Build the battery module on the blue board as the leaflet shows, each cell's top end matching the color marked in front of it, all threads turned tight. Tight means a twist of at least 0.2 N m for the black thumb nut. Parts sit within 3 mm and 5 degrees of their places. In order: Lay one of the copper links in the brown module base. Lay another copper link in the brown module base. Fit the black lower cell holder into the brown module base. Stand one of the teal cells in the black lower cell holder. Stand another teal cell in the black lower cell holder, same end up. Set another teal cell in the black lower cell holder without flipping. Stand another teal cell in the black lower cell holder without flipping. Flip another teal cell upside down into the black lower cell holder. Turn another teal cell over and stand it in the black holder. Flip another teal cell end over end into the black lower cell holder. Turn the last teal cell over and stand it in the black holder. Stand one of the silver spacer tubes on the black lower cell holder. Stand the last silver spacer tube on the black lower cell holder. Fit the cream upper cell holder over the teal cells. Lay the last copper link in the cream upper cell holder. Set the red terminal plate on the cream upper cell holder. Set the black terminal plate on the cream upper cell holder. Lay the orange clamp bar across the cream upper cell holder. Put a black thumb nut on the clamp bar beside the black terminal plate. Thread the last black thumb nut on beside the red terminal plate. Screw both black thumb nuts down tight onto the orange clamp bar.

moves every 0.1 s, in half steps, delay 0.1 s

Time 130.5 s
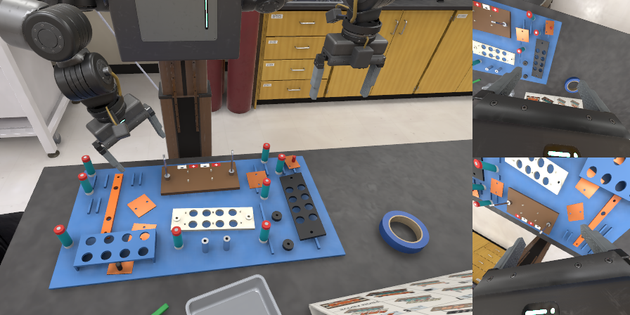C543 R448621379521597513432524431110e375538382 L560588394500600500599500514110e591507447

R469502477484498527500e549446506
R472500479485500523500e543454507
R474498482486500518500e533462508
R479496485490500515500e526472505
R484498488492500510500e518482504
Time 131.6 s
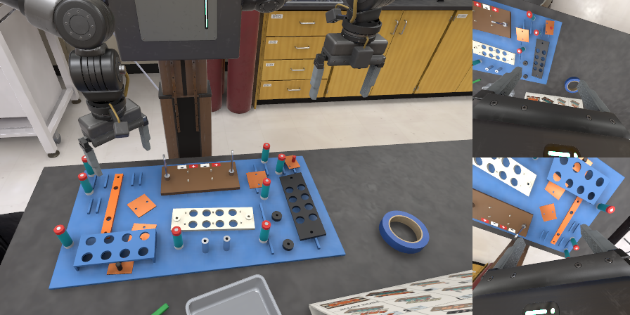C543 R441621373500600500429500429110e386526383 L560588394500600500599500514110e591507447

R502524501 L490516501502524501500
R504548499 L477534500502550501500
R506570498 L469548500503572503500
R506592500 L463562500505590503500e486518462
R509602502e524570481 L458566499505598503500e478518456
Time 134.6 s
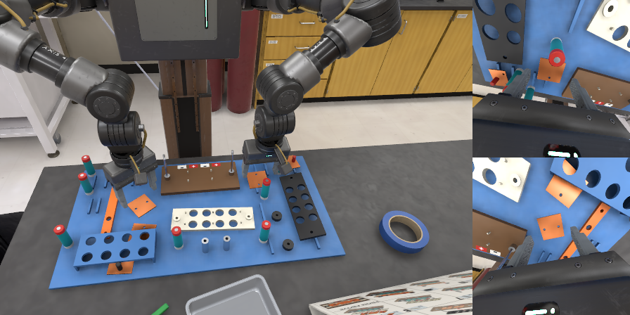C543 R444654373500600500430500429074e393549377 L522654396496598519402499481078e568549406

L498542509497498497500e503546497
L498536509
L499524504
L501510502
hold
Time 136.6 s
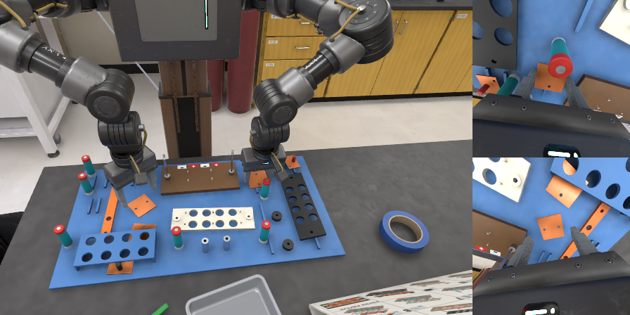C543 R444654373500600500430500429074e393549377 L522660397497598517402501480057e568555406

L499428490
L491408488500502500500
L478398489498502499500
L457402493495502497500e473426501
L437410498491504496500e455430495
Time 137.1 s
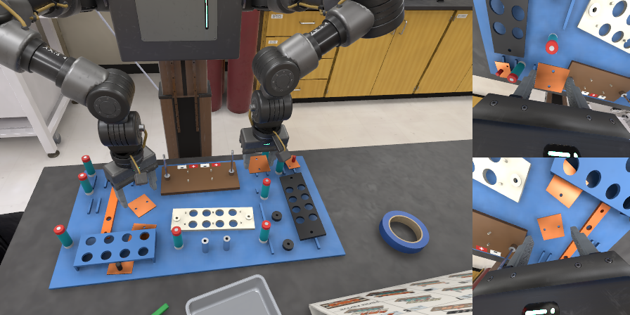C543 R444654373500600500429500429074e393549377 L518639395498599515402501481057e567539408

L419428507489504497500e435440488
L408444512489506497500
L401466516489506497500
L405488517488506495500
L419522515489504497500
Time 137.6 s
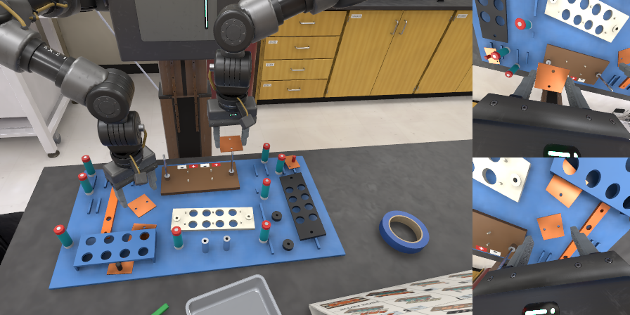C543 R444654373500600500429500429074e393549377 L497627397502600505401503485057e549529403

L439554512491502498500
L467584507494502500500
L486600504
L500600500e481576482
L502590501
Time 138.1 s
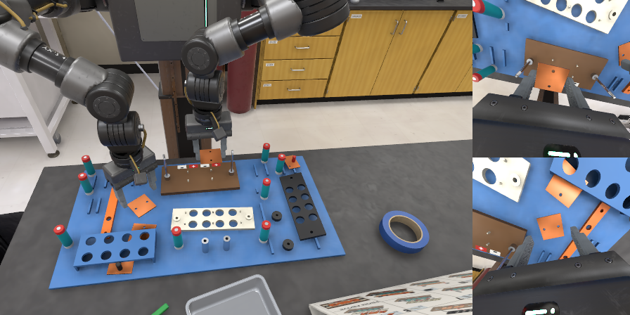C543 R444654373500600500430500429074e393549377 L488646399503600501401504487057e537544397

L502564501
L501540502
L502518499
hold
hold
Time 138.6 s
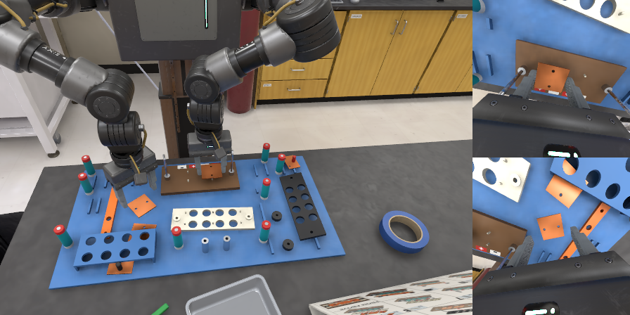C543 R444654373500600500430500429074e393549377 L489656399503600501401503487057e536552396

hold
hold
R498512501 L499504502499498498500
R498524501 L499510502
R498538501500502500500 L499514502
R500544500 L500514500
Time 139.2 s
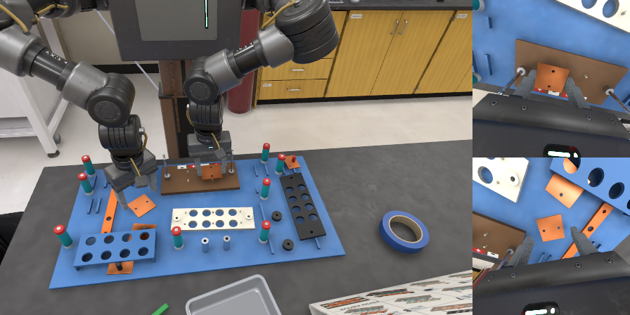C543 R443657373500600500429500429074e394552377 L488658399504600500401504486057e535553396

R501540502 L500514500
R500526500 L500512500
R500510500
hold
L501500502
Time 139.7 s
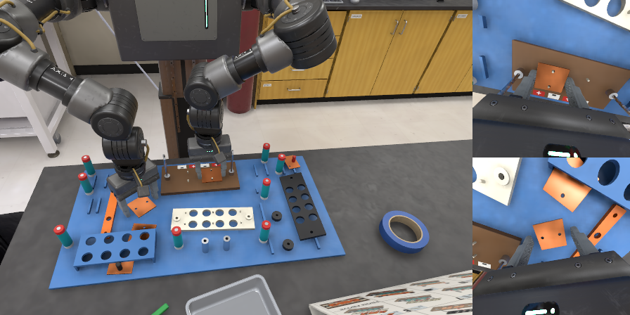C543 R443663373500600500429500430074e394557377 L488660399504600500401504486057e535555396

R500500500500500500460
R500500500500500500460
R500500500500500500460
R501500502500500500460
R500500500500500500490
R500500500500500500490
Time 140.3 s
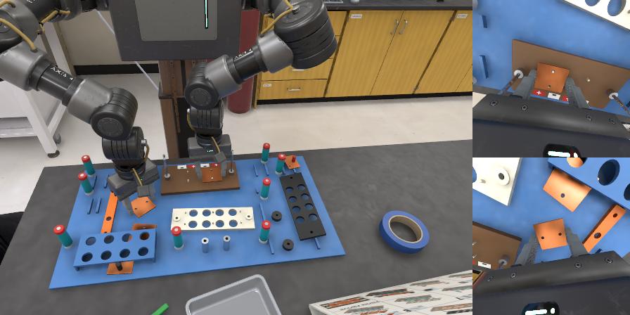C543 R443663373500600500429500430054e394557377 L489660399504600500401504486057e535555396

R500500500500500500490
hold
hold
hold
hold
L500500500500500500511
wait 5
R500494500 L500494500
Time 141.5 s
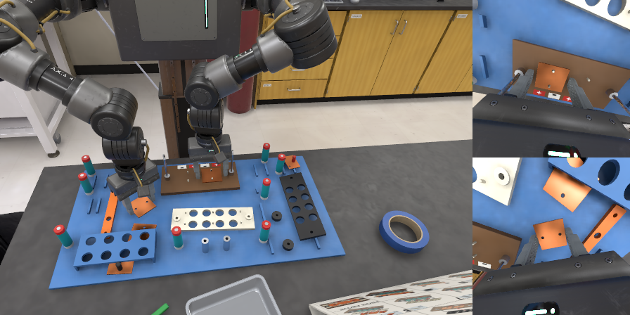C543 R443663373500600500429500430054e394557377 L489660399504600500401504486068e535555396

R500484500 L498482501
R501462502 L498460501
R501436502 L498434501
R506414507500494500500e498432507 L498410501
R516400514500484500500e505420511 L500394500e509408516
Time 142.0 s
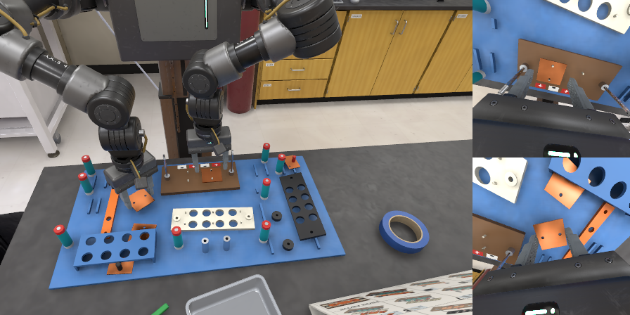C543 R444652373500600500430500429054e393549377 L488648399504600500401504486068e537546397

R532404529500468500500e522422513 L509388495499500498511
R551416544501454502500e543432513 L526392489
R567438557501440502500e564446514 L547410481501500496500
R577458564501430502500e576460515 L571438471502500493500
R582484567502424499500e585478515 L590472464504500491500
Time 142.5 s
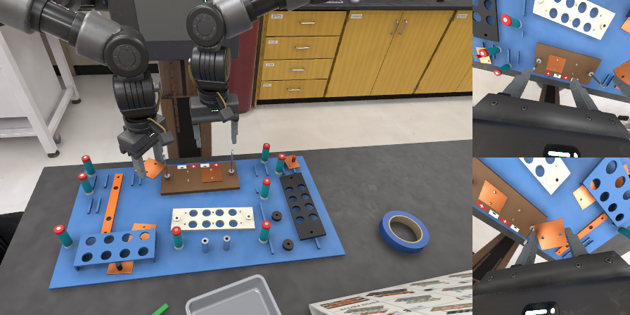C543 R456634384500600499464499407054e404533381 L496625396507600500401506486079e545526404

R580506566502426499500 L601504459502500491500
R569536558500436500500 L603530458502500491500
R551566542500452500500 L601544459502500491500
R530586527500470500500 L597550460502500491500
R514590513 L597554460502500491500
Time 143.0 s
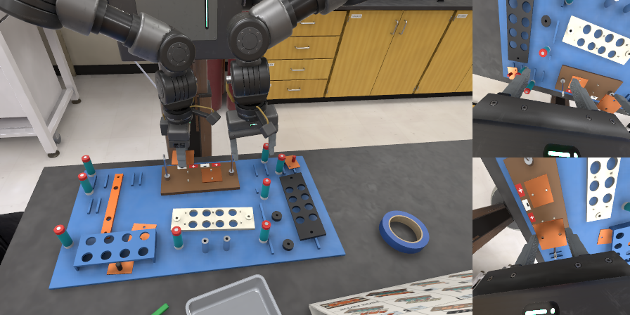C543 R471644397500600500512500401054e423540382 L521631386513599502402513486079e558530406

R503576503499496498500 L597554460502500491500
R500552500 L597552462499502490500
R500528500 L590552466500502492500
Re507502502 L579552471500500492500
L559548480
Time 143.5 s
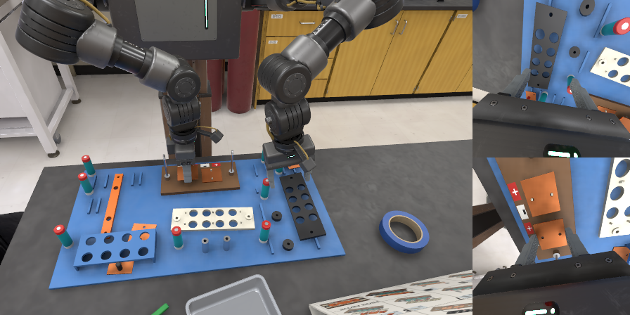C543 R472656397500600500514500401054e425550381 L543644377520598504403520487079e566540407

L532540489e515536500
L514526496e513532501
L502512499
hold
hold
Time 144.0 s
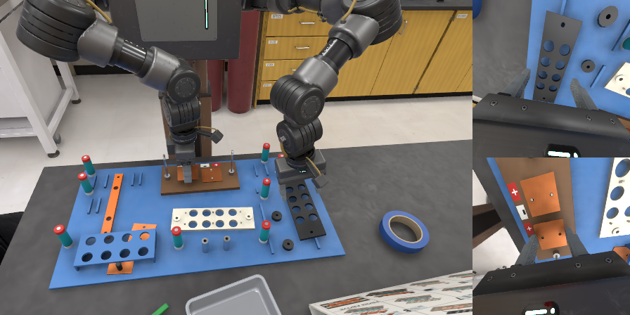C543 R472656397500600500514500401054e425549382 L548650375521598503403521487079e568546407

hold
hold
R500506500501500502500 L502512501
R501510502499502502500 L504526501499502498500
R501514502 L509542502
R500516500 L509548502e506540498
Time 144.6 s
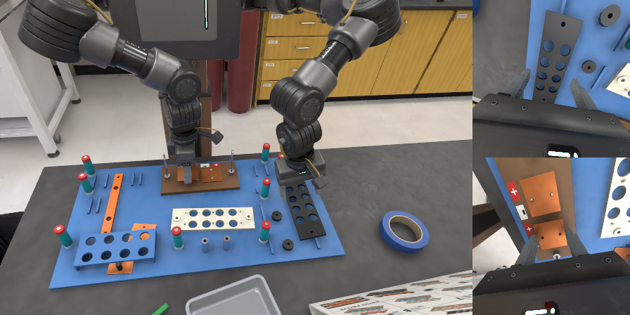C543 R472658397499600500513500401054e427551382 L548654375522598503403522487079e568549406

R498516499 L509540502498500501500e513542503
R500512500 L506526500e514532505
R500506500
L501504502
hold
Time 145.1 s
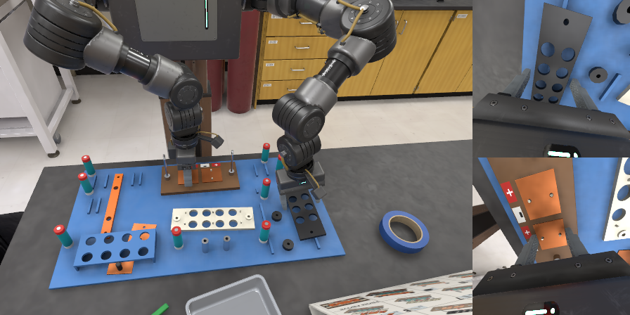C543 R472660397499600499513499401054e427553382 L550661375522598502403522487079e570556407

L498500501500500500460
L500500500500500500460
L500500500500500500460
hold
L500498500500500500460
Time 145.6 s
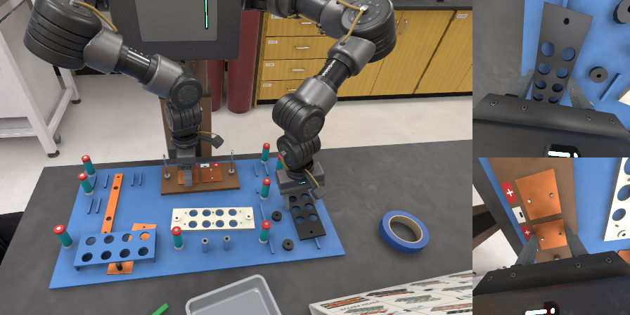C543 R472660397499600499513499401054e427553382 L550661376522598502403522487066e570556407

L500498500500500500490
L500498500500500500490
L498500501500500500490
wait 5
R498502501500500500510
hold
hold
hold
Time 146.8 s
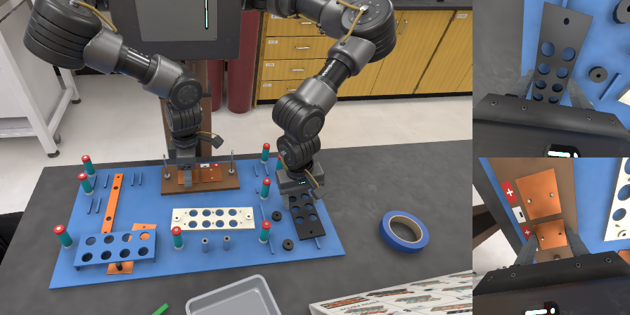C543 R472660397499600499513500401064e427553382 L550661376522598502403522487066e570556407

R501500502
hold
R501494502 L498492501
R500484500 L496480501
R501466496 L488456501500502500500
R499450488500504500500 L474432503500508500500
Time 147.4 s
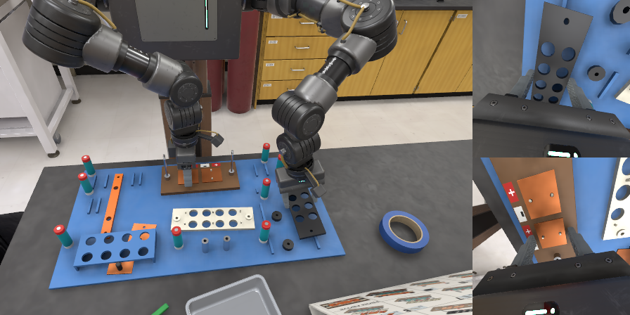C543 R472658397499600499513500401064e426551382 L549657376522598502403522488066e570553407

R500444469500514500500 L454414506502518501500
R499454442500526500500 L434412516505534503500
R499466418500534500477 L415422523506548507500
R498474401500540500500e481486497 L400440529506562509500
R500474392500544500500e489490499 L393454535508570508500
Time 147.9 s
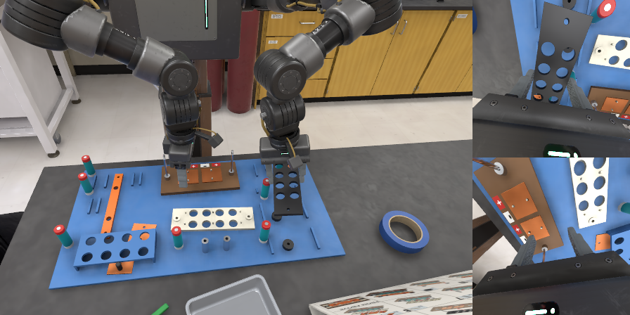C543 R472647382499600500491500400056e421544381 L532638380518598498404518519066e565539407

R502474390499546498500e496496499 L390462538508574508500
R502474392499546498500e502502499 L386462539509576510500
R500476392499546498500e513504503 L385464541509576510500
R500476399498544501500 L387464541509576510500
R500478407498540501500 L387466541509576510500
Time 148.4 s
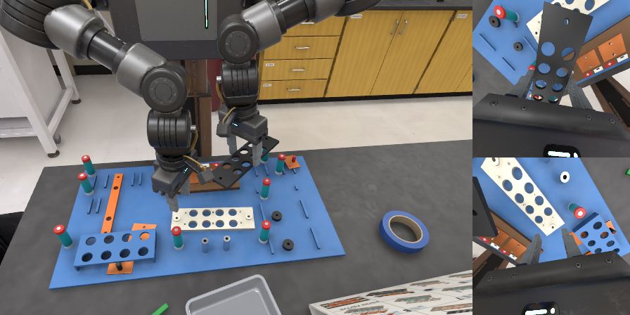C543 R472641355500600501454500411041e423544381 L505629389509600496434509574066e551532403

R503482425498530499500 L390468538509576510500e434472493
R501488448498520499500 L396476538507572511500e432478493
R501494473499512498500 L411500532506558509500
R499496490 L436530523504542507500
L464548514503524503500
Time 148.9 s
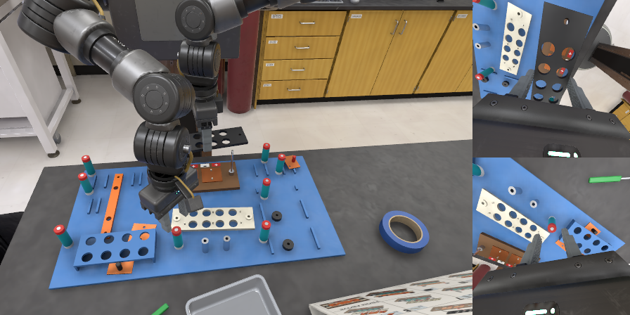C543 R472638344501600500439501420041e427547383 L482627397501600500482501598066e536530401

R501500498 L487546506
L497530503
L500514500500500500500
hold
hold
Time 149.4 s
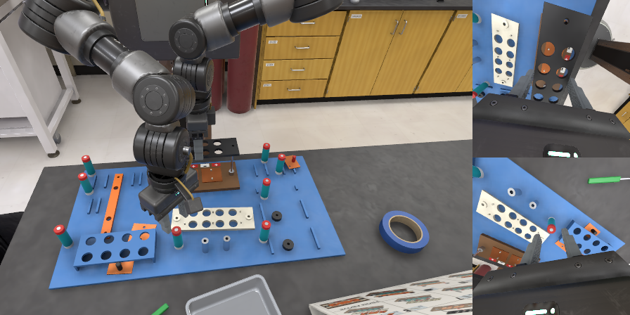C543 R472638344501600500440500420041e427547383 L480634398500600500486500599066e533535399

hold
R498510501 L501504502499500502500
R498520501499500502500 L501510502
R499536502 L501516502
R499546502 L500518500
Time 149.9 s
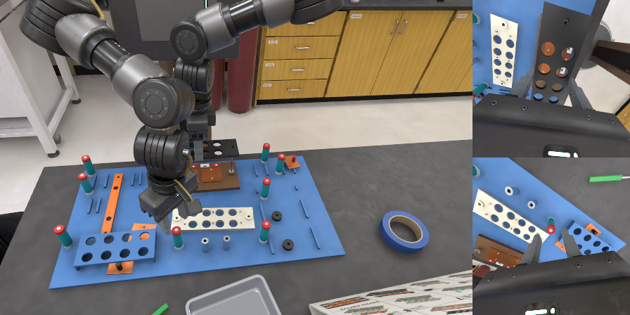C543 R472642344500600499440499420041e428549383 L480636398499600500486500599066e534537399

R499550502 L500524500
R498540501 L498532501
R500528500 L500542500
R500518500 L501550502
L501554502
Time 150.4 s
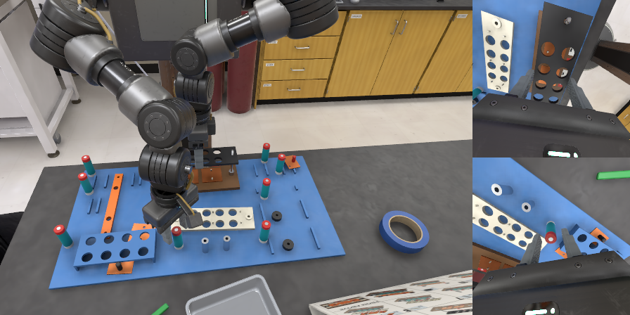C543 R472651344500600500440499420041e429556382 L480644398499600500487500599066e533544397

R500502500 L500554500
L500548500
L500540500
L500526500
R500500500 L500516500
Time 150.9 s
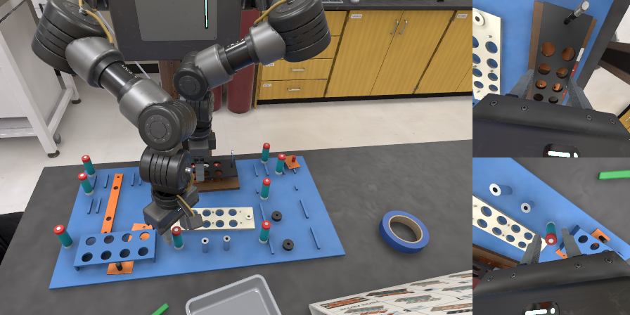C543 R472651344500600499440499420041e429556382 L480656398499600500487500599066e532553396

hold
L501502502500500500500
R500500500500500500460
hold
hold
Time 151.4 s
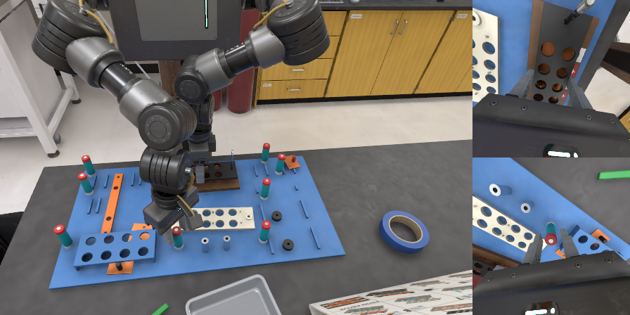C543 R472651344500600499440499420022e429556382 L480656398499600500487500599066e532554396

L500500500
hold
hold
L500500500500500500512
hold
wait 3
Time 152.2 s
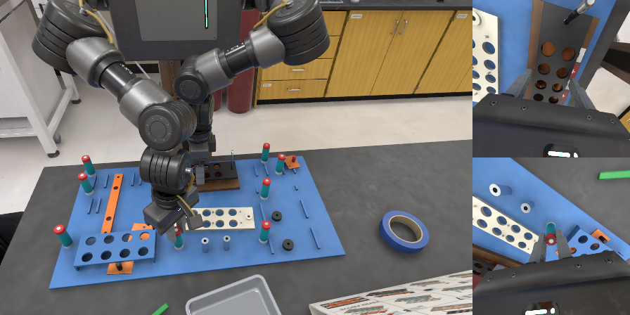C543 R472651344500600499440499420020e429556382 L480656398499600500487500599078e532554396

hold
L498494501
L500482500
L502462499e503462503
L508436498500498500500
R500492500 L525420491500492500463
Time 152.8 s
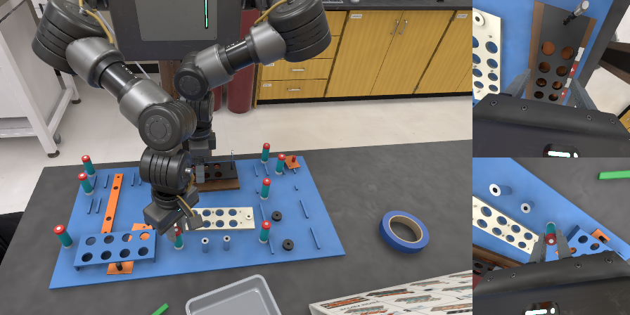C543 R472651344500600500440499420020e429556382 L480651398499600500487500599078e533547396

R501482502 L550418485500484500500
R502464506500498500500 L574432476500476500500
R502448516500494500500 L593454469502470499500
R506444538502484499500 L602476464502466499500
R507456566502470499500e470446498 L610488462502464499500
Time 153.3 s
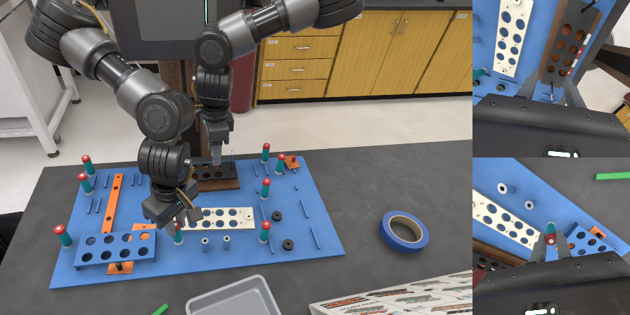C543 R472644346500600499442499419020e426549382 L496636393499600500469500595041e552537402

R508472593502458499500e473452499 L609492465499464498500
R509480610500450500500e478454502 L607494465499464498500
R510480615500448500500 L593498469499470498500
R511482617502448501500 L576508474500476500500
R512482613502448501500 L551518482500484500500
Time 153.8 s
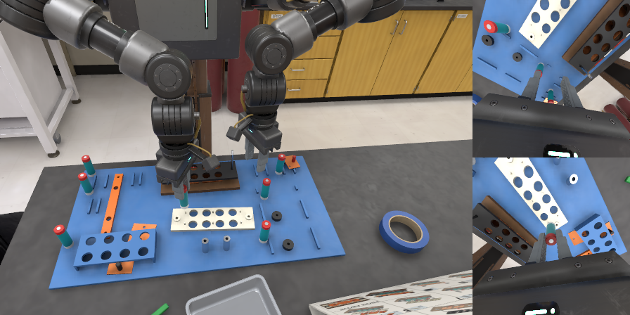C543 R474637369500600499476499403020e421538382 L521634384500600500444500583041e570537410

R510484609502450499500 L527524491500490500500
R509496595502456499500e520480511 L508522498e497508497
R505514573502466499500 L500512500e495500497
R504528545501480502500 Le493496498
R501532520
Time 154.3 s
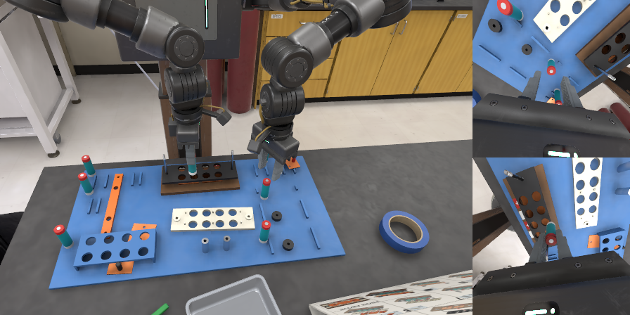C543 R476637392500600500511500401020e425535384 L526639383500600500439500579041e572539410

R502526506500498500500
R500514500
hold
hold
hold
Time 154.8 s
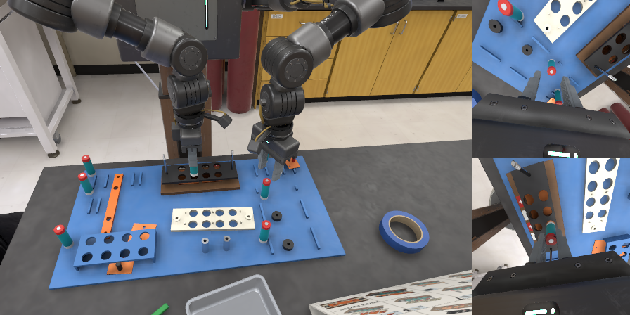C543 R477641393500600500513500401020e426538384 L526639382500600500439500579041e572539410

R501504502 L500508500
R501508502 L500520500499500498500
R501512502 L498536501
R500514500 L498546501
R500516500 L499548502
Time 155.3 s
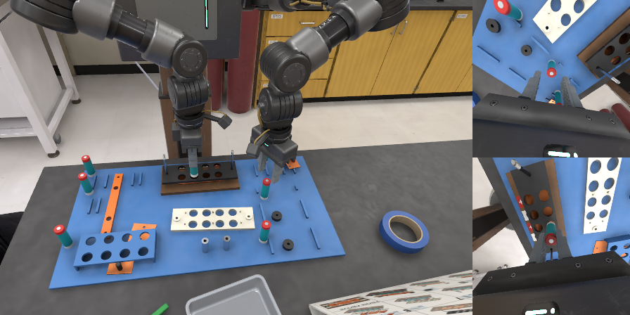C543 R477643394500600500513500401020e426540384 L526643383500600500439500579041e571543409

R500516500 L500540500
R500516500 L500528500
R500516500 L500518500
R500514500 L501508502
R498510501
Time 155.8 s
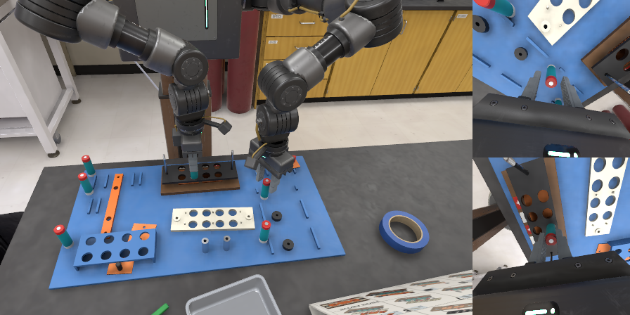C543 R477647393500600500513500401020e427543383 L526651383500600500439500579041e570548407

hold
L500500500
hold
L499500498500500500460
hold
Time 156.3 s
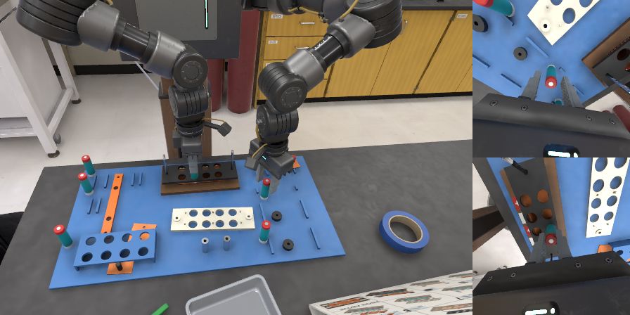C543 R477647394500600499513499401020e427543383 L526651383500600500439500579041e570548408

hold
hold
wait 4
R500502500500500500510
R500502500500500500508
hold
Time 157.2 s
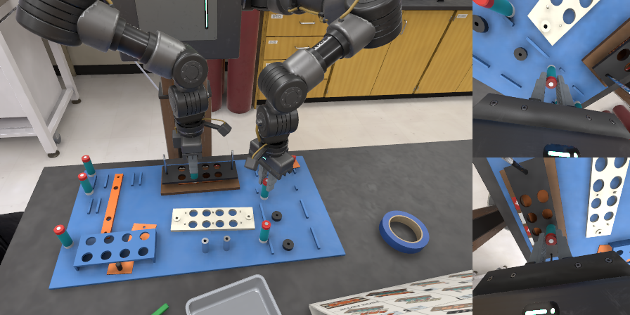C543 R477648394500600499513499401025e427543383 L526651383500600500439500579020e570548407

hold
R500492500 L500494500
R499482502 L501482502
R496462501 L495466503500502500500
R494442502 L487448506500506500500
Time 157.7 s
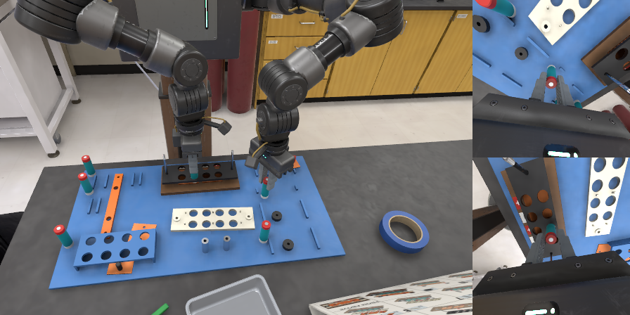C543 R477645394500600500513499401028e426541383 L526648383500600500439500579020e571546408

R481438497500502500513 L468444513500514500500
R455452495500504500500e454458498 L442452524500526500500
R425472489500508500500e431468491 L418466534502536499500
R401488485500510500500e410480487 L402472537502544499500
R388498482502512499500e395488487 L400476537502546499500
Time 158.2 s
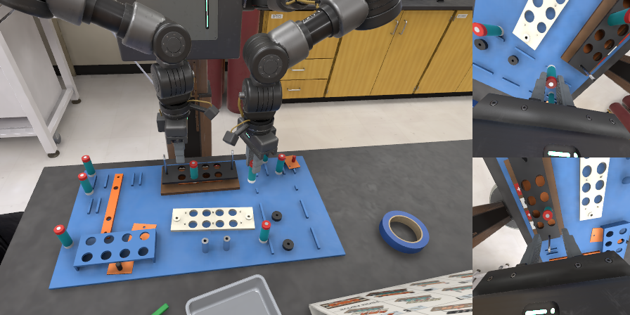C543 R464634392500600499509499400041e413532382 L511638389500600500459500591020e561538405

R383498482502512499500e390494492 L404478536500544500500
R384496483501512502500 L420490534500536500500
R386498485501512502500 L443512526501526502500
R386498483500512500500 L467528515501516502500
R385498481500512500500 L485532506
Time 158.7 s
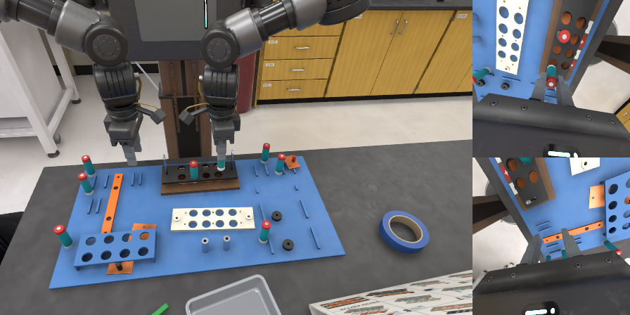C543 R435634388501600500498500400041e384531382 L494638396500600500485500599020e546538400

R385498481501512502500e387496526 L494524502500502500500
R386498483501512502500e391496533
R399502488500510500500
R419510491500508500500e412526528
R444518492500506500500e438540517
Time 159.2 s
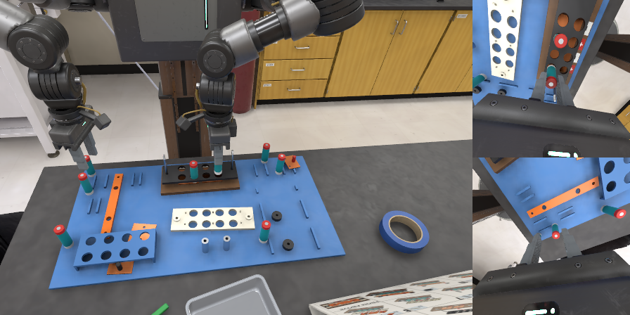C543 R410634384501600500489500401041e358533389 L493641396500600500486500599020e545540400

R471526493501504502500
R491522496
R500512500
L502500501
hold
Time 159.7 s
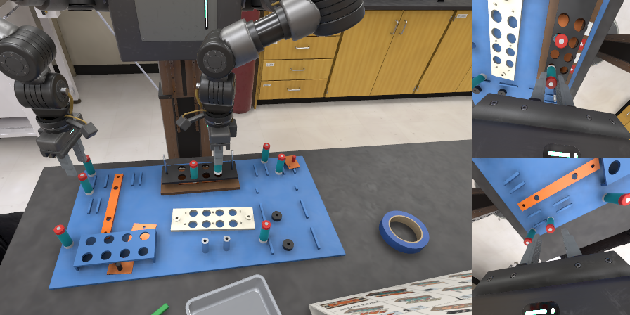C543 R406638383500600500488500401041e354538389 L493641396500600500486500599020e545540400

hold
R498510501 L500504500
R498520501 L500508500
R499536502499502498500 L502512499
R501546502 L500514500498500501500
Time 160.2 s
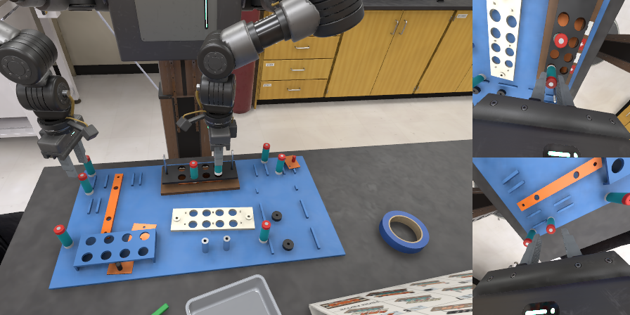C543 R406642383500600500487500401041e354541389 L493642396500600500486500599020e545541399

R501548502 L501516502
R500542500 L499516502
R500528500e497534497 L500516500
R500518500e494530500 L500516500
Re494522502 L502514499
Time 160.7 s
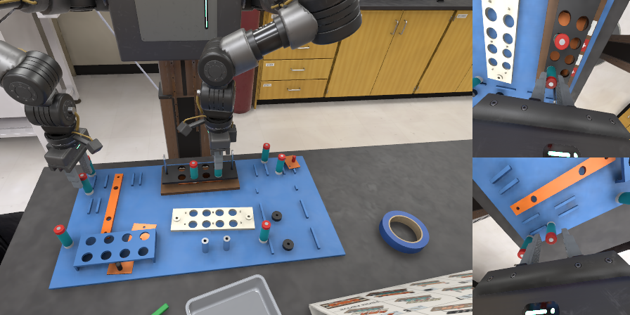C543 R406651383501600500487500401041e354549387 L493646396500600499486501599020e545545399

L500510500
hold
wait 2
R500500500500500500460
hold
hold
